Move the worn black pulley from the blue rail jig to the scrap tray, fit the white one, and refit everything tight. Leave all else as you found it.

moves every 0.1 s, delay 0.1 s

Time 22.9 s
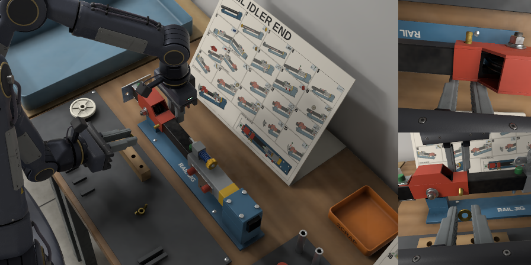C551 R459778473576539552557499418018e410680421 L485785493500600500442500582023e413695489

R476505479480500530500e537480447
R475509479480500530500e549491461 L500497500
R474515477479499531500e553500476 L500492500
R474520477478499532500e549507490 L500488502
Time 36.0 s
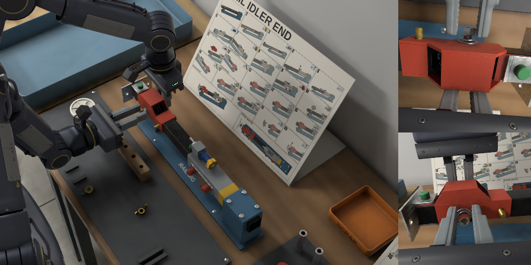C551 R465781495581509558558500418020e400702442 L477784505500600500442500582013e407692494

R494507507
R494487506
R497475502
R501477496
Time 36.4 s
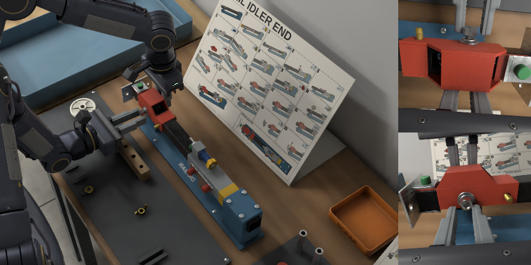C551 R464784496582509557557500418020e399703443 L477785504500600500443500582013e407692494

R504490493
R504511492
R502523497
R497520502
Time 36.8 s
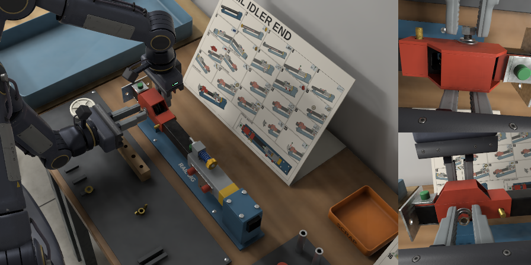C551 R465783495581509558558500418019e400705444 L477784505500600500442500582013e407692494

R494506507
R494487506
R497475502
R501477497
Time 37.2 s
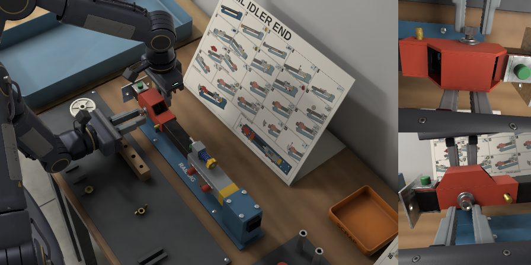C551 R464784496582509557557500418020e399703443 L477785505500600500443500582013e407692494

R504492492
R505512492
R502523496
R497519502
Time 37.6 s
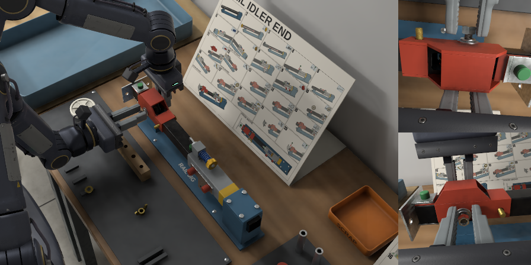C551 R465781495581509558558500418019e400702442 L477784505500600500442500582013e407692494

R494505507
R494487506
R497475502
R501479496
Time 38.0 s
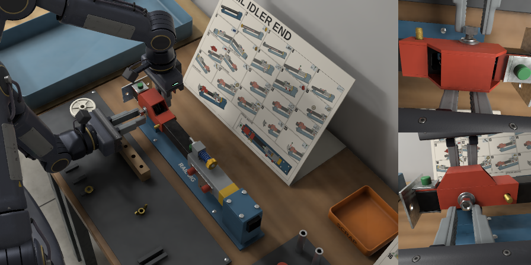C551 R464783496582509557557500418020e400703442 L477785505500600500443500582013e407692494

R504493492
R504512492
R501523497
R497519503
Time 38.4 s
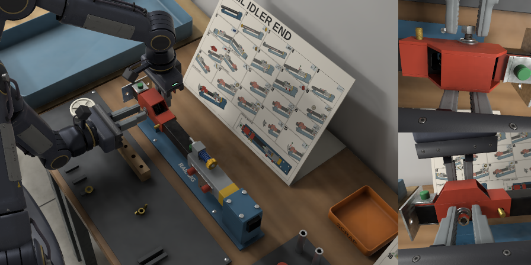C551 R465783495581509557558500418019e400705444 L477785505500600500442500582013e407692494

R494506507
R494486506
R497475502
R501478496
